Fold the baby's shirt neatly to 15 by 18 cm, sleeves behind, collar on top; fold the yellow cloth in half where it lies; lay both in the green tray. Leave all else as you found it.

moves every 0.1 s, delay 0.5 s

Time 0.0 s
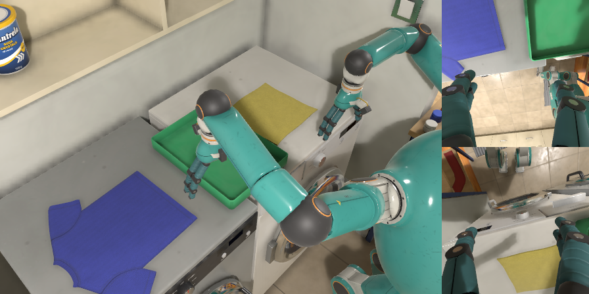C546 R591724490500600500416500445126t500425646i512574647m488574647e648676537 L494701416500600499584500555126t500575645i512426647m488426647e537660358

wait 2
B500502501
B500505501
B500508501
B501510502
B501512503
B500514503
B500516504
B501518504
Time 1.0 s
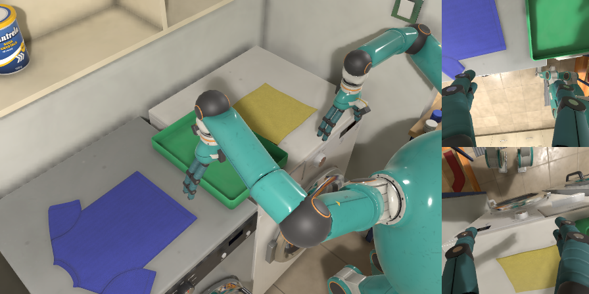C546 R589724489499600500417500445126t500425646i512574647m488574647e647676536 L493701416500600499584500555126t500575645i512426647m488426647e536660357

B501520505
B501522505
B501524506
B501526506
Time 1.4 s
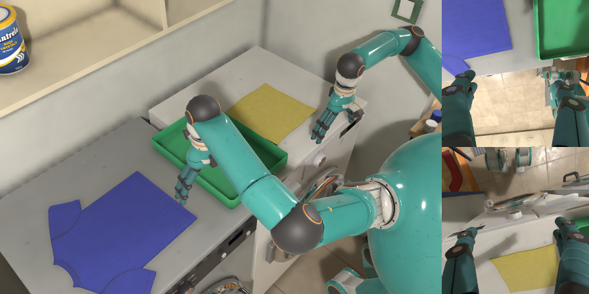C546 R584724486499600500417500444126t500425646i512574647m488574647e642676534 L488701411500600499583500556126t500575645i512426647m488426647e532660354

B501528506
B501530506
B501531507
B501532508
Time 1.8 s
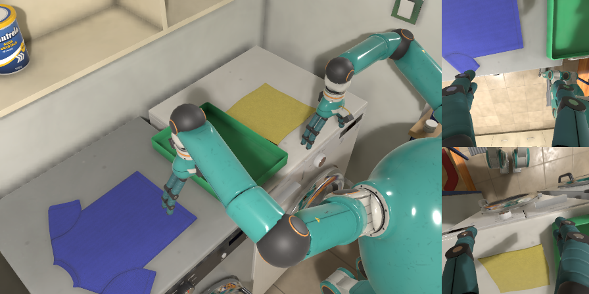C546 R575724480499600500418500443126t500425646i512574647m488574647e632676529 L480701404500600499582500557126t500575645i512426647m488426647e526660347

B501534508
B501535508
B501536508
B501537508
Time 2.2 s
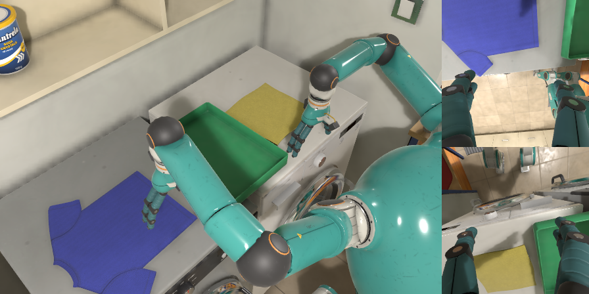C546 R564724473499600500419500442126t500425646i512574647m488574647e620676522 L471701395500600499581500558126t500575645i512426647m488426647e517660339

B501538509
B501538509
B501539509
B501539509
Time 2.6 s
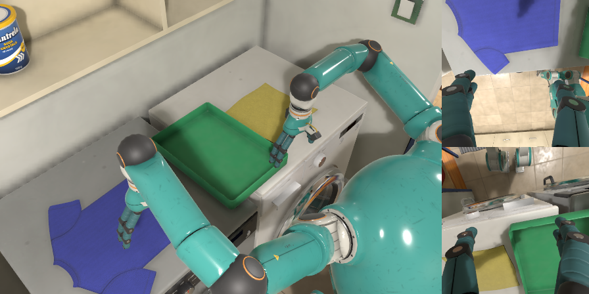C546 R550724463499600500420500440126t500425646i512574647m488574647e604676514 L459701383500600499580500560126t500575645i512426647m488426647e506660328

B501539509
B502539509
B502540509
B501540509
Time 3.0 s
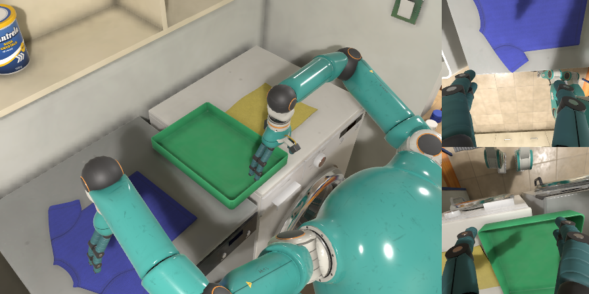C546 R535724451500600500422500437126t500425646i512574647m488574647e587676503 L446701369500600499578500562126t500575645i512426647m488426647e494660315

B501539509
B501538509
B501538509
B501537508
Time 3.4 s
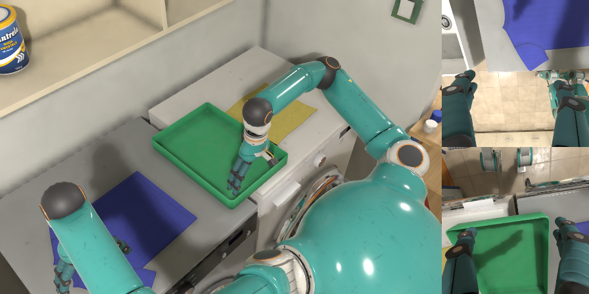C546 R519723439499600500424500435126t500425646i512574647m488574647e570676493 L432701354500600499576500565126t500575645i512426647m488426647e482660301

B501536508
B501535508
B501534508
B501533508
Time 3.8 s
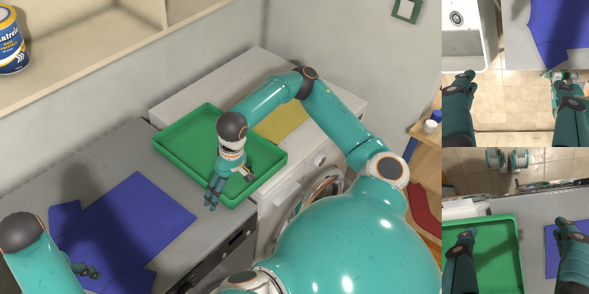C546 R502724425499600500426500433126t500425646i512574647m488574647e553676481 L418701337500600499574500567126t500575645i512426647m488426647e471660288

B501532507
B502530507
B501528506
B501527506
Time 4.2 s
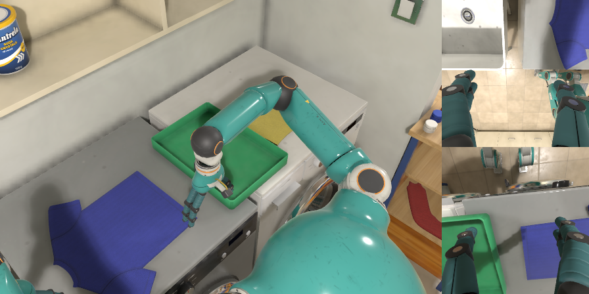C546 R488724413499600500428500431126t500425646i512574647m488574647e538676470 L406701323500600499573500569126t500575645i512426647m488426647e460660275

B501525506
B501523506
B501521505
B501519504
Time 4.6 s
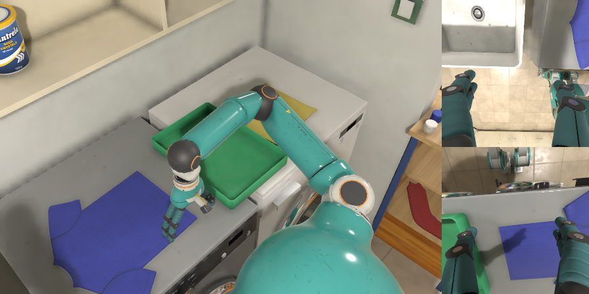C546 R476724402500600500429500429126t500425646i512574647m488574647e525676460 L396701310500600499571500570126t500575645i512426647m488426647e451660263

B500517503
B500515503
B500512503
B501510503
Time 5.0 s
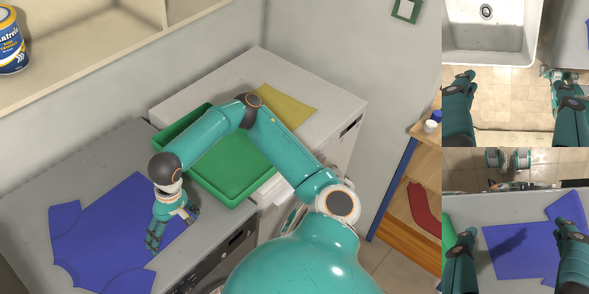C546 R467724393500600500430500428126t500425646i512574647m488574647e514676452 L389701300501600499570500572126t500575645i512426647m488426647e445660253

B501508502
B500506501
hold
hold
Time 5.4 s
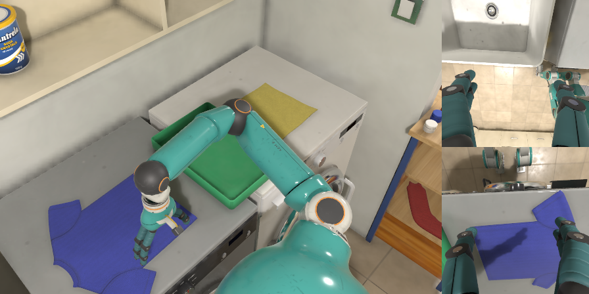C546 R462724388500600500431500428126t500425646i512574647m488574647e507676446 L385701294500600499569500572126t500575645i512426647m488426647e440660247

hold
hold
hold
hold
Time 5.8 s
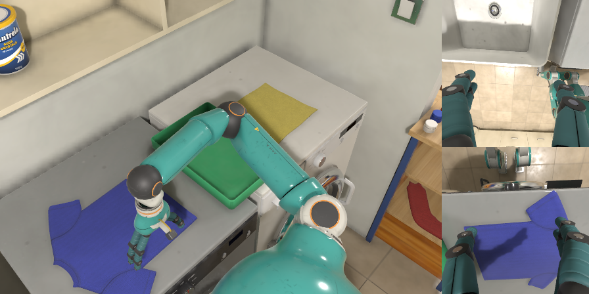C546 R459724385500600500431500427126t500425646i512574647m488574647e504676444 L382701291501600499569500573126t500575645i512426647m488426647e438660244

hold
hold
hold
L499502502501499499500
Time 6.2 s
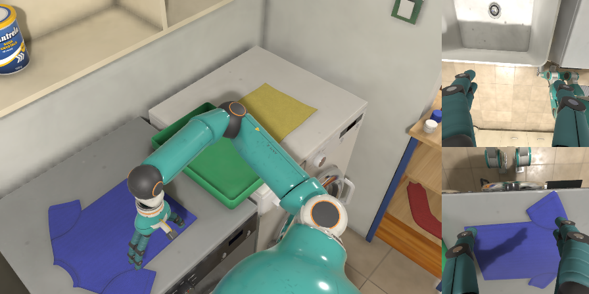C546 R459724385499600500431500427126t500425646i512574647m488574647e504676444 L382701291500600499569500573126t500575645i512426647m488426647e438660244

L497506505502497498500e492506500
L495509508502495498500e487511500
L494512511502493497500e484514501
L494514515503491496500e480517503
L493516520503490495500e476520506
L493518525503490494500e473522510
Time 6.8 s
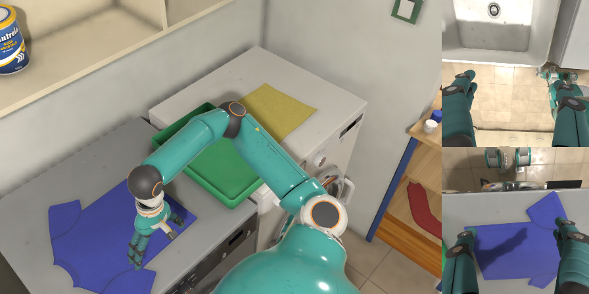C546 R459723385499600500431500427126t500425646i512574647m488574647e504676444 L382701291501600500568499574126t500575645i512426647m488426647e437660244

L494519530502489493500e471523514
L495518536501488493500e469523519
L497518542500488493500
L500516547499488493500
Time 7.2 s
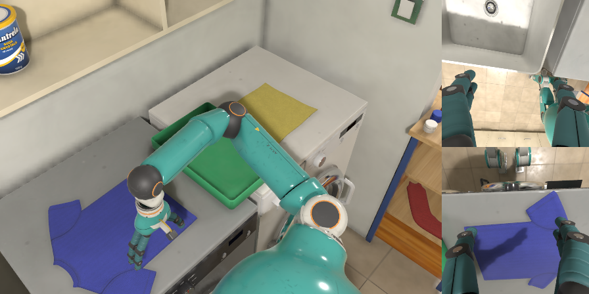C546 R459724385499600500431500427126t500425646i512574647m488574647e504676444 L379707297506600505558492581126t500575645i512426647m488426647e430666244

L503514552497488494500e470519536
L505511555496488496500e473514541
L509507558495487498500e476512545
L511506559494485499500e479509550
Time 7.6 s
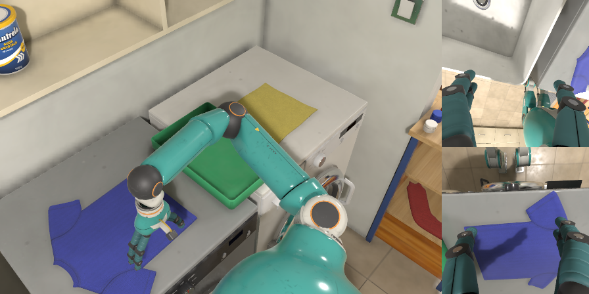C546 R459723385499600500431500427126t500425646i512574647m488574647e504676443 L377715312515598509542485590126t500575645i512426647m488426647e417676250

L512504559494484501500e484504551
L514503558494483503500e489502550
L517501557495482505500e493500550
L519499554495483506500e497499549
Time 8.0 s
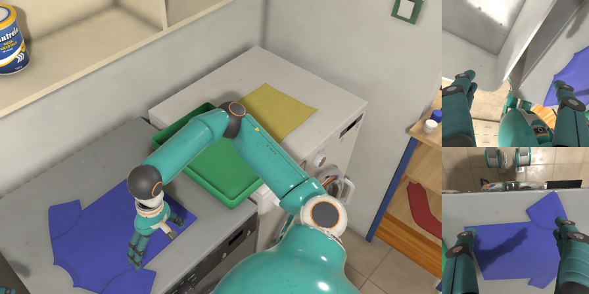C546 R459724385500600500431500427126t500425646i512574647m488574647e504676443 L379721335522597508523487596126t500575645i512426647m488426647e404684266

L521498549496484506500e501496544
L521497544498485506500
L521496539499487506500
L520495533499489506500
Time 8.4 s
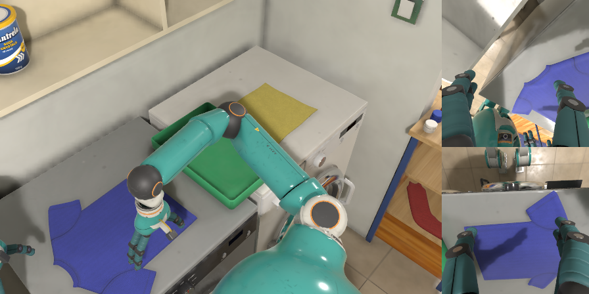C546 R459724385500600500431500427126t500425646i512574647m488574647e504676443 L383722358519598503502496600126t500575645i512426647m488426647e396687289

L517497527499491505500
L515497522500492504500
L511498516500494503500
L507498510500497502500
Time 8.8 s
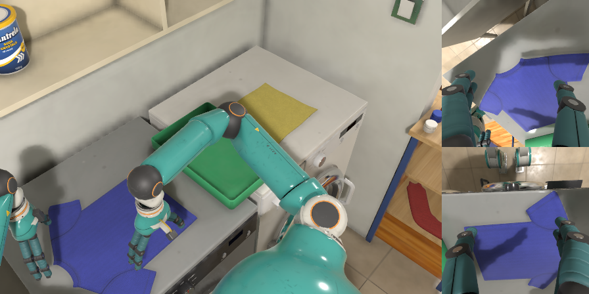C546 R459724385500600500431500427126t500425646i512574647m488574647e504676443 L393721382509600501476502597126t500575645i512426647m488426647e396686309

L503499504
L501500501
hold
hold
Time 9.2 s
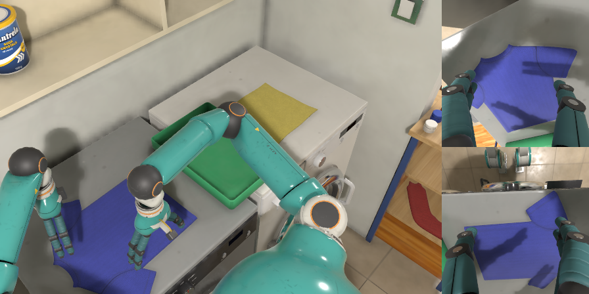C546 R459724385499600500431500427126t500425646i512574647m488574647e504676443 L400720394501600500462501593126t500575645i512426647m488426647e398683322

R499500505500497500500t500502501i500498501m500498501 L499501501t500497501i500502501m500502501e501496499
R498500510500495500500t500507503i500495502m500495502 L498502503t500493503i500506502m500506502e501496499
R497500513500494500500t500503501i500498501m500498501 L497502504t500497501i500502501m500502501e502495501
R496500515500492500500t500510503i500493502m500493502 L497503505t500491503i500507502m500507502e502496502
R496501516500491500500t500500498i500498499m500498499 L496504505t500499499i500499499m500499499
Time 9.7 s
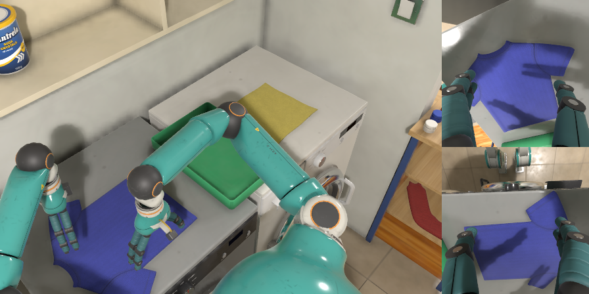C546 R459724385499600500431500427126t500425646i512574647m488574647e504676443 L401720396500600500461500592126t500575645i512426647m488426647e399683324

R495500517500490500500t500500497 L496502506t500493502i500506502m500506502
R495502520500489500500t500498497i500500498m500500498 L495505506t500504497i500499498m500499498
R495501521500489500500t500502499i500498499m500498499 L495505507t500501497i500501498m500501498
R495501522500488500500t500504500i500497499m500497499 L495505508t500501497
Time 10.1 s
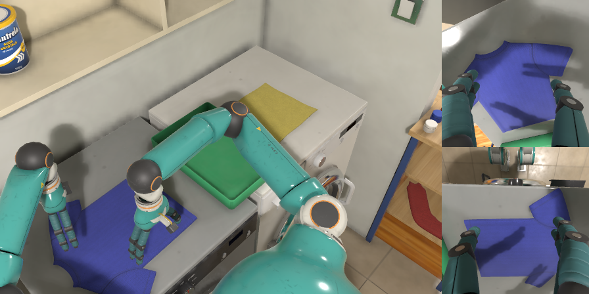C546 R458724389500600500438500422124t500430647i512571648m488571648e505677445 L400721397500600500461501592124t500570647i512429648m488429648e400681325

R494501523500487500500t500505500i500496499m500496499 L495504508t500497499i500502499m500502499
R493501524500486500500i500496500m500496500 L495505508t500496500i500504500m500504500
R492501524500486500500t500503500i500495500m500495500 L494506509t500496500i500505500m500505500
R492502525500486500500t500502500i500495500m500495500 L494506509501501501500t500497500i500505500m500505500
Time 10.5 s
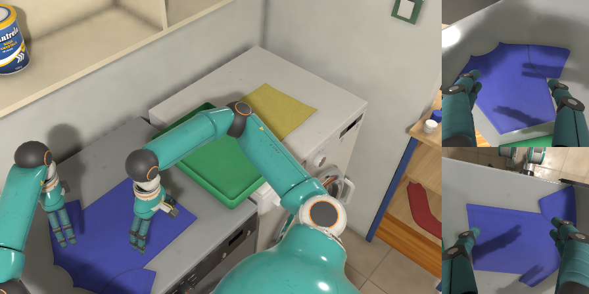C546 R456724397500600500451500413119t500431645i512567647m488567647e508679448 L398722400500600500461501592117t500567647i512433648m488433648e401681327

R492502525501485500500t500506500i500495500m500495500e506501504 L494506509t500494500i500508500m500508500
R492502525501484500500t500508500i500495500m500495500 L494505509t500492500i500505500m500505500
R491503525500484500500t500509500i500495500m500495500 L494506510t500491500i500508500m500508500
R491504525500484500500t500508500i500495500m500495500 L493507510t500493500i500505500m500505500
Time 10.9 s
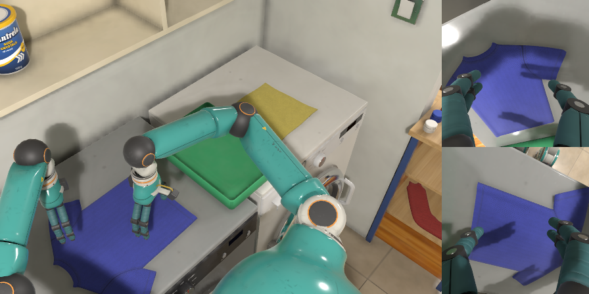C546 R453724408500600499470499405109t500437646i512562647m488562647e511682451 L396725403500600500461501592112t500565645i512436647m488436647e402682330

R491503525500484501500t500507500i500491500m500491500 L493506510t500494500i500505500m500505500
R491503524500484501500t500506500i500495500m500495500 L494506509t500494500i500505500m500505500
R491504523500484500500t500506500i500492500m500492500 L494506509t500494500i500505500m500505500
R490505522501484500500t500506500 L493505510500501500500t500494500i500505500m500505500
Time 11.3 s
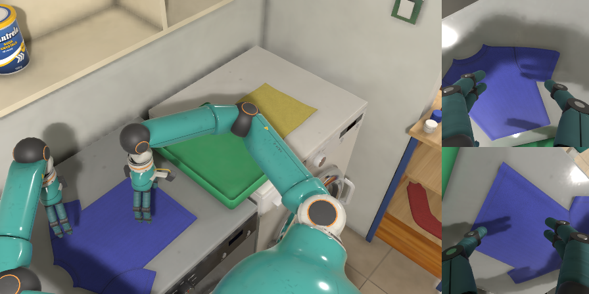C546 R449725419500600500493500400096t500444646i512556647m488556647e513684453 L393727407500600500462500592097t500557645i512443647m488443647e403683334

R491506522501484500500t500506500i500491500m500491500 L493505510t500493500i500505500m500505500
R491507521500485501500t500506500i500495500m500495500 L494505509t500494500i500505500m500505500
R491508520500485501500t500506500i500495500m500495500 L495506508t500494500i500509500m500509500
R492508519500486500500i500495500m500495500 L495505508t500495500i500505500m500505500
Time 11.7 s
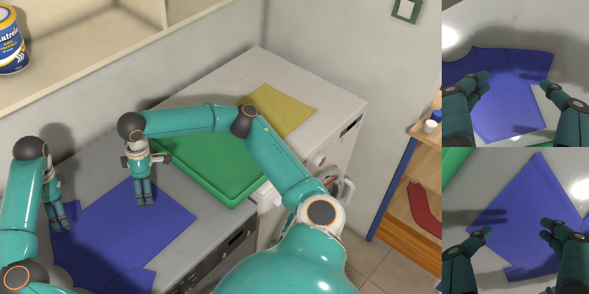C546 R445727430500600499517499402080t500452646i512549646m488549646e513687454 L390730412500600500462500592083t500549646i512449647m488449647e405685339

R492508517500487500500t500505500i500495500m500495500 L494505508t500496500i500505500m500505500
R493507516501487501500t500505500i500495500m500495500 L494504508t500496500i500505500m500505500
R493507515501488501500t500505500i500495500m500495500 L495504508t500495500i500505500m500505500
R493507514500489500500t500505500i500495500m500495500 L496504507i500505500m500505500
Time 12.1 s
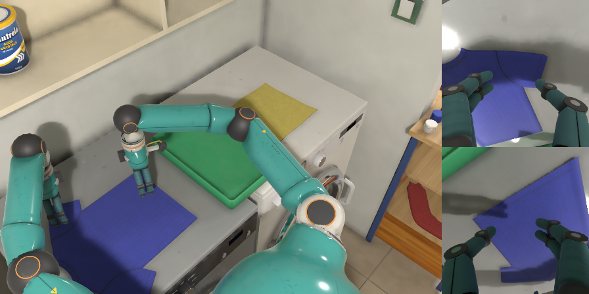C546 R441729438500600499537499407066t500458646i512541646m488541646e512689453 L387732415500600500463500593071t500543646i512454647m488454647e408686344

R493507513500490500500t500505500i500495500m500495500 L496504506500501500500t500496500i500505500m500505500
R494506511500491500500t500505500i500495500m500495500 L496503505t500497500i500505500m500505500
R495505510500492500500t500505500i500495500m500495500 L497503505t500496500i500503500m500503500
R496504509501493501500i500495500m500495500 L498502505t500486497i500510498m500510498
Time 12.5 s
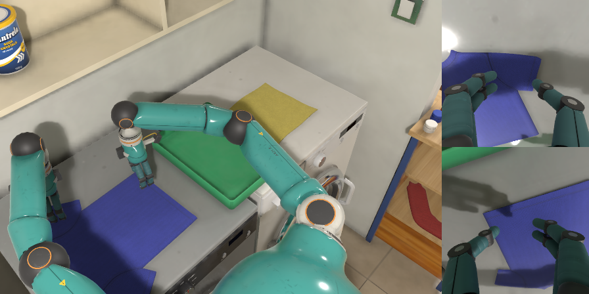C546 R437733447500600500558500419054t500465646i512536646m488536646e510691453 L385735419500600500463500593057t500537646i512462647m488462647e411687349

R497504507501494501500t500505498i500496499m500496499 L498502504t500497500i500502500m500502500
R498503504t500511497i500492498m500492498 Lt500490497i500509498m500509498
Rt500499500i500499500m500499500 Lt500506501i500498501m500498501
hold
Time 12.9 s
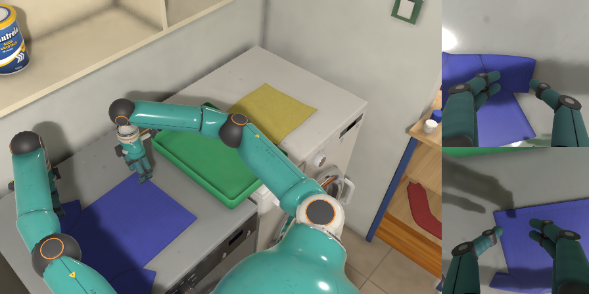C546 R434736453501600499570499428042t500471646i512530647m488530647e507692451 L383736422500600500463500593047t500532646i512468647m488468647e416688355

hold
hold
R500502500 L500503500
R499504500 L499505500
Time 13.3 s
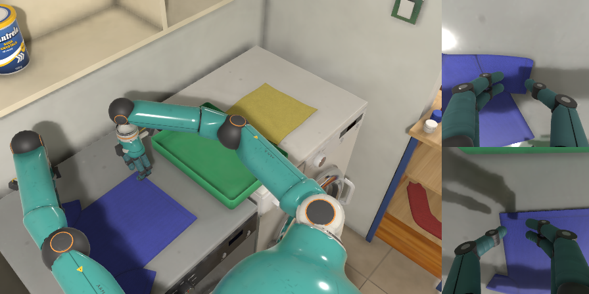C546 R433737455500600500574500433027t500479644i512523645m488523645e506693450 L382737423500600500464500593031t500523644i512474645m488474645e419688358

R499506500e499498500 L499506500
R499506500e499499500 L500506501
R500505501 L500505501
R500505500499500500500 L501505500
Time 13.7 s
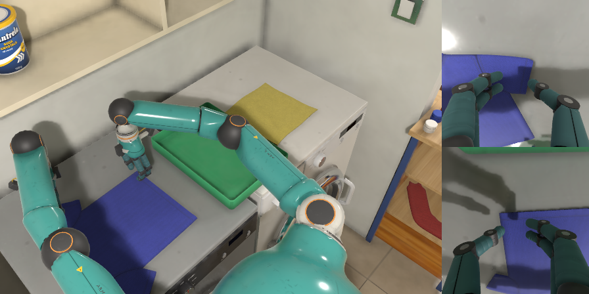C546 R433737455500600500574500433035t500473645i512525646m488525646e506693450 L382737423500600500464500593041t500530645i512471647m488471647e419688358

R500505500 L501506500
R499506500 L500506500
R499506501 L499506500
R499506501 L500506500500501500500
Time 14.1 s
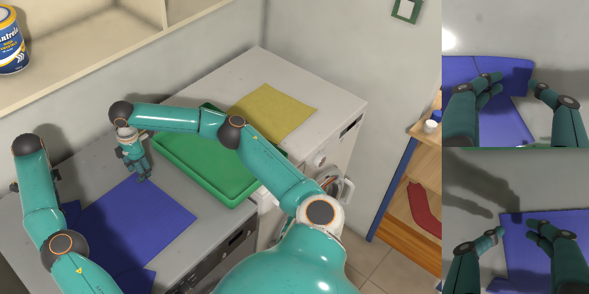C546 R433740455500600500574500433035t500473645i512525646m488525646e506693450 L382740423500600500464500593042t500530645i512471647m488471647e418690358

R500505500 L500504500
hold
hold
hold
